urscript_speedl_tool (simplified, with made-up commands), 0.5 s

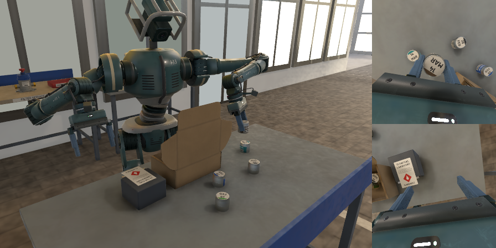R -303 398 837, 23 93 -29, -77 -1 -64, 110. L 259 440 1148, 31 94 -16, -47 1 -88, 45. Base. Camera 596, 0 35 94, 100 0 0

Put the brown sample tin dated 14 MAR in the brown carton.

right: speedl(in_tool([0.000, 0.000, 0.000, 0.00, 0.00, 0.00]), a=5)
right: rq_move(0)
left: speedl(in_tool([-0.165, 0.148, -0.056, -0.15, 0.00, 0.40]), a=5)
left: rq_move(186)
set_base([0.000, 0.000, 0.000])
